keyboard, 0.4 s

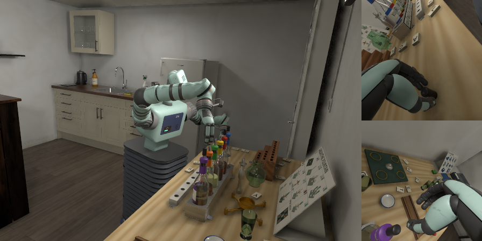R 118 288 840, 0 100 -1, 8 -1 -100, 31, tips 13 17 104, 18 61 105, 3 61 105. L 338 600 1622, 0 100 0, 3 0 100, 24, tips 13 -21 104, 18 -57 105, 3 -58 105. Base. Camera 1448, 2 25 97, 100 -6 0

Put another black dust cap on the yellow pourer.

L> f1 x13 thumb 0 -5 0 index 0 8 0 middle 0 7 0
